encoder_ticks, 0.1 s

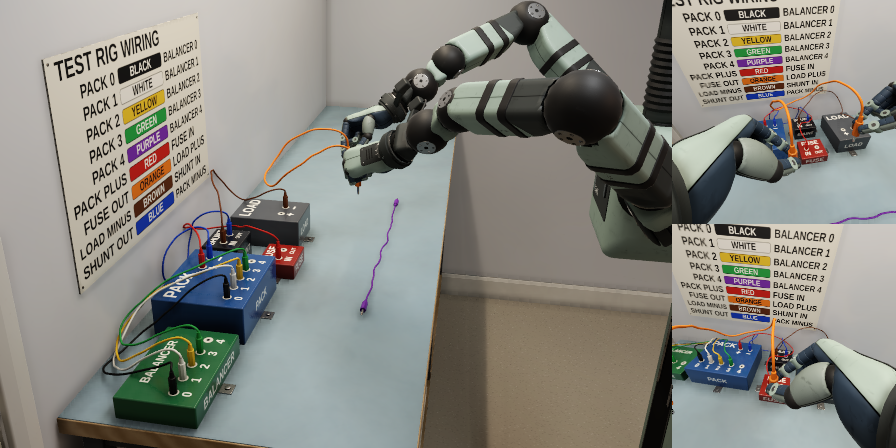R joints 138 24 44 100 23 2 21, 607 -41 263, 18 66 -73, 97 -26 0, 2, tips 13 29 104, 13 48 106, 5 38 53, -8 36 48. L joints 141 38 47 111 28 5 16, 566 85 262, 17 -68 -72, -97 -25 1, 0, tips 13 -31 104, 13 -51 105, 5 -38 54, -8 -36 48. Torso joints 685. Base. Camera 381 1251 678, 18 -90 -40, -98 -19 1
3623,2326,2553,3182,2307,2076,2284,2,13,29,104,13,48,106,5,38,53,-8,36,48,3653,2477,2586,3313,2365,2106,2227,0,13,-31,104,13,-51,105,5,-38,54,-8,-36,48,685,0,0,2048

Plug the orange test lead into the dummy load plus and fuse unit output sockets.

3569,2334,2548,3083,2213,1973,2172,0,15,43,99,16,33,100,5,38,53,-8,36,47,3605,2501,2577,3216,2272,1987,2088,0,14,-43,100,15,-39,102,5,-38,54,-8,-36,48,685,0,0,2048
